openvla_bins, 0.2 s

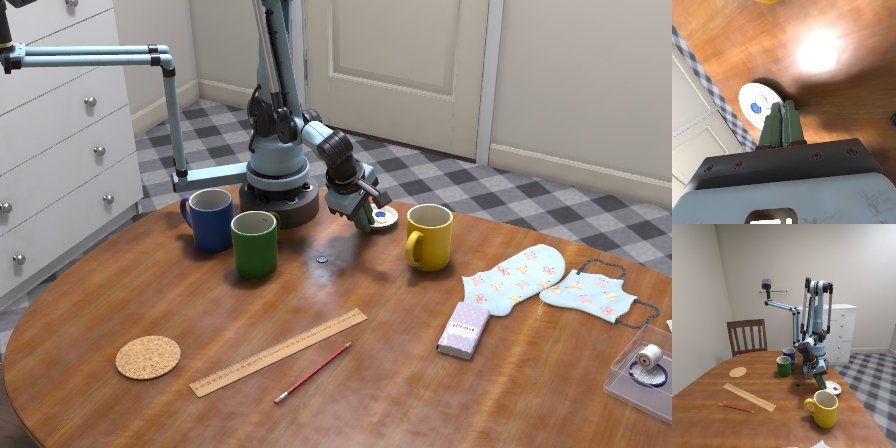R 54 -4 1584, 26 58 77, -54 75 -38, 6. Camera 879, -1 -84 -54

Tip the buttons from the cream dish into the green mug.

123 119 117 129 127 130 1
